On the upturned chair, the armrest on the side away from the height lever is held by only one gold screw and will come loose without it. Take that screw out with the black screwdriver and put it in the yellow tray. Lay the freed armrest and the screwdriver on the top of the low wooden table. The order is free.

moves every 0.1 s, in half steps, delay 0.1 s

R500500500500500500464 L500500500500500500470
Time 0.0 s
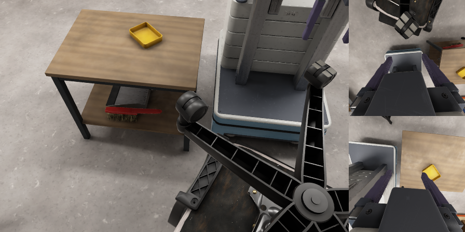C554 R511617461500600500401500514080e500481461 L585604382500600500401500514080e611475404

R503504488502504497500 L499498502499504502500
R509510468504510493500 L496498502498510503500
R516520439508520488500 L491494503493520507500
R521530413510530485500 L487494506489528509500
R524532398513536484500 L483490508487534513500
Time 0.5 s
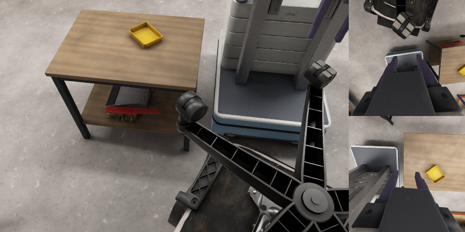C554 R513620454505600503403504522044e499483453 L584603383497600497402498522050e611474405

R525528394514540490500 L483490508487538513500
R527516398512544493500 L483490508485538512500
R526506402511546495500 L485490509485538512500
R525496408509546497500 L482488510484538513500
R523490410506546499500 L482488510482538512500
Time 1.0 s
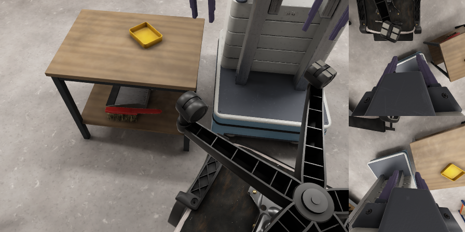C554 R520624431514599510415507553044e504489424 L580601385486598489413493549050e612471409

R521484413504546501500 L482490510483538511500
R522480416503546499500 L482490510482538510500
R524478420499546497500 L482490510480536508500
R523478422499546497500 L483488511480536508500
R525476423498546496500 L483488511480536508500
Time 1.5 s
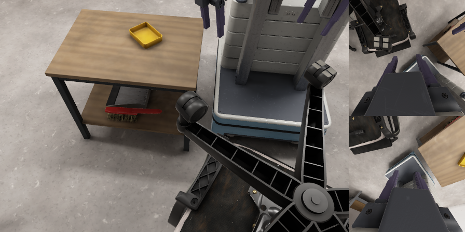C554 R525621412518598507440505580044e516486411 L576599387473594481432496573050e612469412

R524474424498546496500 L483488511480536508500
R524474427496546495500 L482488510478536507500
R523474429497546493500 L482488510478536507500
R525474430497546491500 L482488510477536506500
R525472430497546491500 L482488510476536508500
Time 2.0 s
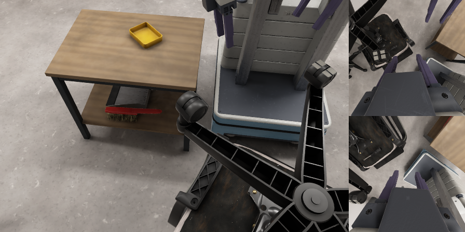C554 R531615396522597498472508596044e524481406 L572596389462589475455506589050e611468414

R524474432497544491500 L483488511474534507500
R524474432496544488500 L483488511475534505500
R524474434497544486500 L486490510478530505500
R524474434497544486500 L488492507483524503500
R524474434497544483500 L492496504489514502500
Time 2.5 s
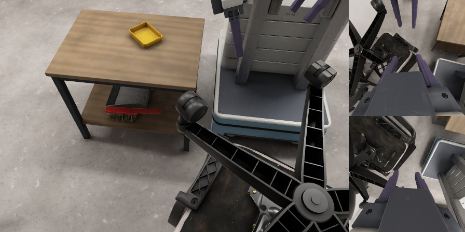C554 R536610380528595487508511599044e529478404 L569594391451582470479522595050e610469416

R524474434497542483500
R521476442497538483500 L497498501497502501500
R518480452497530486500
R511486469499520490500
L500500500
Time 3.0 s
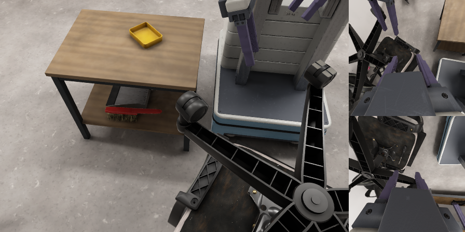C554 R541605367534591477537510592044e533477403 L568593391449580469483526595050e609469416

hold
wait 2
R500504500 L500502500
R500510500e500510500 L500508500e501510498
R500518500e500518500 L500518500e501518498
R500528500e499528502 L500528500e503530499
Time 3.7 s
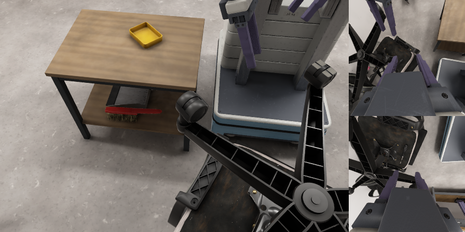C554 R542605366535591476539509591044e533478403 L568594391449580470483526595050e609470416

R500536500e499538502 L502538501e503538499
R500546500e500548500 L500546500e500548500
R500556500e497554498 L500556500e495556497
R500562500e496558495 L500560500e492560494
R500558500e498556496 L500556500e495556497
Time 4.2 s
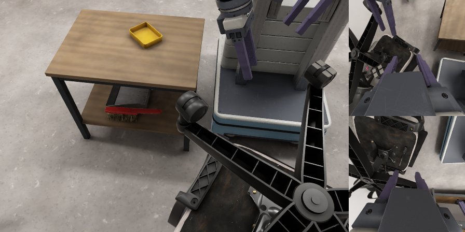C554 R542615366535591476539509591044e533487403 L568604391449580470483525595050e608479416

R500554500e498554499 L500554500e497554498
R500550500e500550500 L500550500e499552497
R500548500e499548502 L500548500e501548498
R500548500e499548502 L500548500e501548498
R500546500e501548503 L502546501e502548501
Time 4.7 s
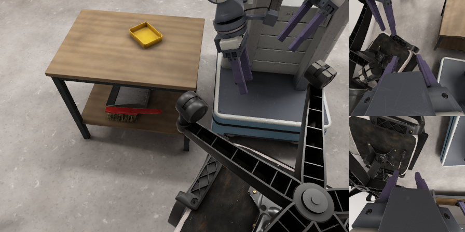C554 R542627366535591476539509591044e532499402 L568616391449580470483525595050e608491415

R500550500e499550502 L502550501e500550500
R500548500e501548503 L500548500e502548501
R500550500e500550500 L500550500e500552500
R500548500e499548502 L500548500e501550498
R502548501e500548500 L500548500e500548500
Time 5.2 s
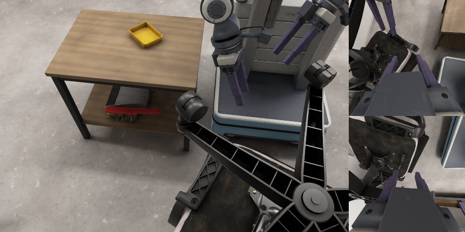C554 R541639366535591476539509591044e532510402 L568628391449580469483526595050e608502415

R502550501e500550500 L500550500e498550499
R500548500e500548500 L500548500e500550500
R500546500e499548502 L500546500e502548501
R500546500e499548502 L500548500e500548500
R500550500e500550500 L500550500e498550499
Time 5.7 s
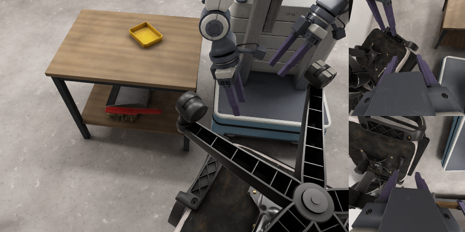C554 R542649366535591476539509592044e532521402 L568639391449580469483526595050e608513415

R500550500e498550499 L500550500e498550499
R500546500e499546502 L500546500e502546501
R500546500e499548502 L500546500e502548501
R500548500e499548502 L500548500e500548500
R500548500e500548500 L500548500e500548500
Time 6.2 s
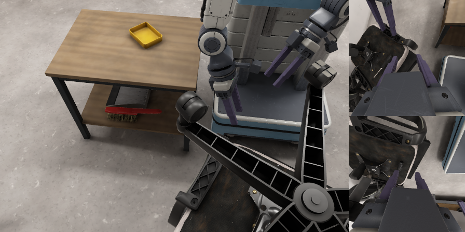C554 R542660366535591476539509591044e532532402 L568650391449580469483526595050e608524415

R500548500e500548500 L500548500e500548500
R500548500e499548502 L500548500e500548500
R500546500e501548503 L500546500e502546501
R500540500e502542504 L500540500e508542503
R500532500e503536507 L502532501e511534505
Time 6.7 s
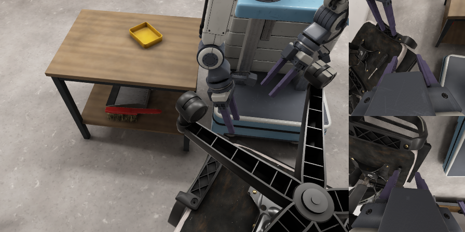C554 R542671366535591476539509591044e532543402 L568660391449580469483526595050e608535415

R500522500e503526507 L502522501e508524503
R500512500 L500512500
hold
hold
hold
hold
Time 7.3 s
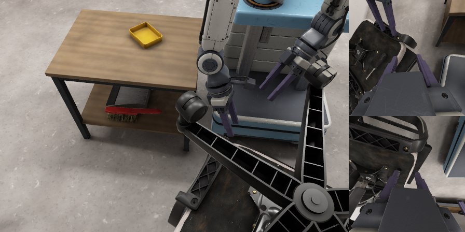C554 R542675366535591476539509591044e533548403 L568664391449580470483526595050e609540416

R512510489499502497500
R527520474501506496500
R549536455503510492500
R563546441504514491500
R572554430504518491500
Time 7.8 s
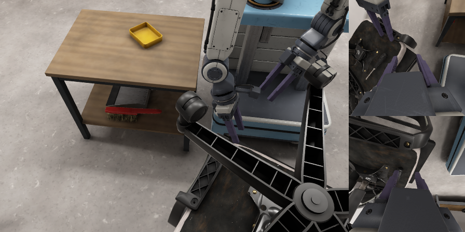C554 R547679361537590475543507590044e535551399 L568664391449580469483526595050e609540416

R576556425502520489500
R576556425501520491500
R573554429499520490500
R561544440500518493500
R544532455499514494500
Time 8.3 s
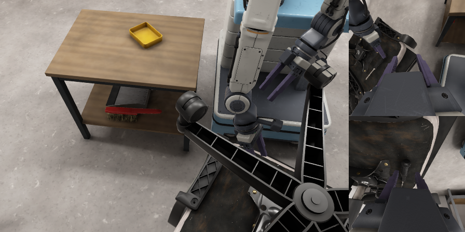C554 R564692345539587472557501582044e545565387 L568664391449580469483526595050e609540416

R525518473
hold
hold
hold
R500518500
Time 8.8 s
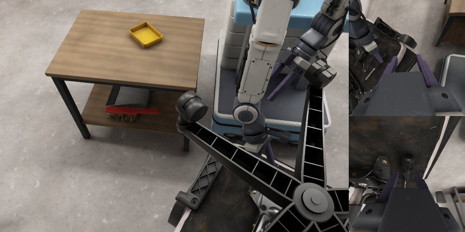C554 R568695340539587469560501580044e549570383 L568664391449580469483526595050e609540416

R500536500
R500544500
R500536500
R500522500
hold
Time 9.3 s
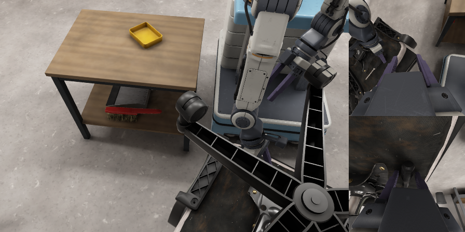C554 R568702340540587469560501580044e549576381 L568664391449580470483526595050e609540416

hold
R500500500500500500460
R500500500500500500460
R500500500500500500460
R500500500500500500490
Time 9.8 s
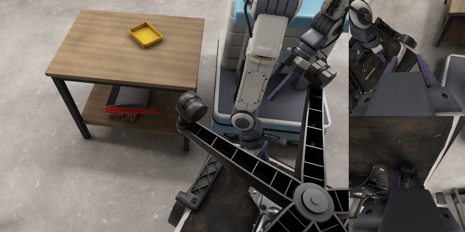C554 R568703340540587469560501580031e549577381 L568664391449580470483526595050e609540416

R500500500500500500490
R500500500500500500490
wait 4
R500486500 L493498496495504504500
R498468503503500499500 L488494490487506508500
R483442518509504497500 L477490480478512515500
R470424535515508495500 L470486473472514517500
R454414551522512495500 L466486468468516520500
R448412561527514499500 L464484467465516520500
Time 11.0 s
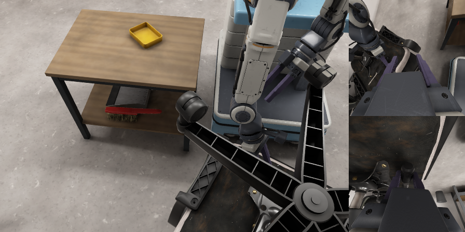C554 R566694343540587472562496578031e547569384 L564663388441573464487535593050e607543414

R443412565528514504500 L466482468462516521500
R440412568528514509500 L466482468462514521500
R439412567526514515500 L468482469462512521500
R437412566526514519500 L468482469462510521500
R435412565523514527500 L469482470461508520500
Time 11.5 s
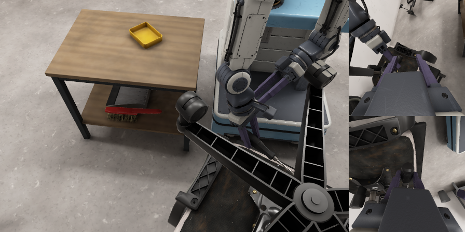C554 R553674357534593486571484569031e544549397 L556659381427551455490558581050e601553409

R435412565521514530500 L471482471461508520500
R436412564517514535500 L472482474460506521500
R437416559515514536500 L473482475461504522500
R449432548510512533500 L475482476461502522500
R461450534505510525500 L478482476462502521500
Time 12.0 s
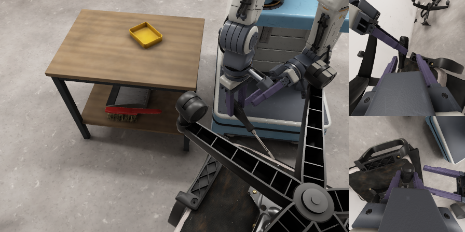C554 R539655371511599497581493559031e549532413 L550655375418523448483578561050e595567404

R480472520 L482486481469500518500
R490488508501502506500 L487490487477500513500
L492494494487500508500
hold
L500498500
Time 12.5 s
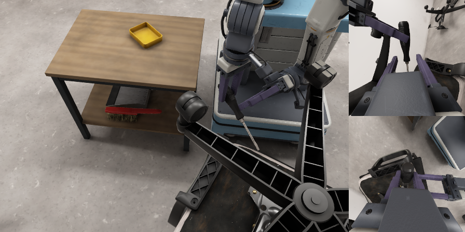C554 R534648376500600499583500555031e552528419 L546652371416501445473586543050e593578401

hold
hold
L490500493
L480500487
L463500476
L455500470
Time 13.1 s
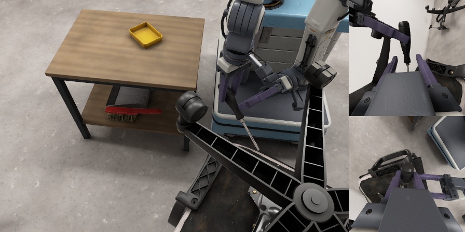C554 R534648376500600499583500555031e552528419 L544652369416500445473587542050e593579401

L457498471
L467498478
L480500487
hold
hold
